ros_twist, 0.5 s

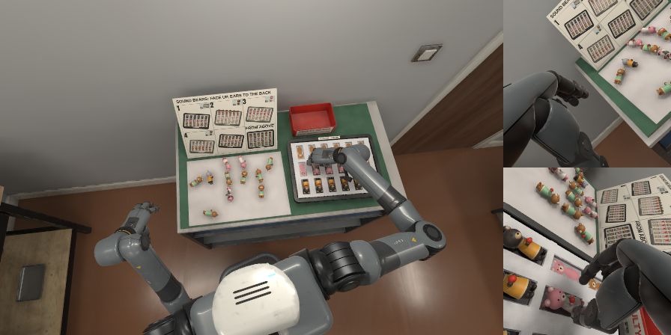R 436 -443 967, 17 -6 -98, 59 81 5, 17, tips 17 23 123, 26 69 125, 6 44 74, -13 40 66. L 419 249 1111, 0 -1 -100, -89 45 0, 96, tips 17 13 122, 29 -106 123, 6 -107 125, -18 -107 121. Base. Camera 129 -19 2093, 33 -13 -93, -39 -92 -1

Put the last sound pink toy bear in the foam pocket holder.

right_twist: {linear: {x: 0.141, y: 0.206, z: 0.008}, angular: {x: 0.04, y: 0.14, z: 0.27}}
right_gripper: {position: 0.012}
right_thumb: {thumb_x: 0.000, thumb_y: 0.001, thumb_z: 0.001}
right_index: {index_x: 0.000, index_y: -0.006, index_z: -0.001}
right_middle: {middle_x: 0.000, middle_y: 0.000, middle_z: 0.000}
right_ring: {ring_x: 0.000, ring_y: 0.000, ring_z: 0.000}
left_twist: {linear: {x: 0.000, y: 0.000, z: 0.000}, angular: {x: 0.00, y: 0.00, z: 0.00}}
left_gripper: {position: 0.096}
left_thumb: {thumb_x: 0.000, thumb_y: 0.000, thumb_z: 0.000}
left_index: {index_x: 0.000, index_y: 0.000, index_z: 0.000}
left_middle: {middle_x: 0.000, middle_y: 0.000, middle_z: 0.000}
left_ring: {ring_x: 0.000, ring_y: 0.000, ring_z: 0.000}
cmd_vel: {linear: {x: 0.000, y: 0.000}, angular: {z: 0.000}}
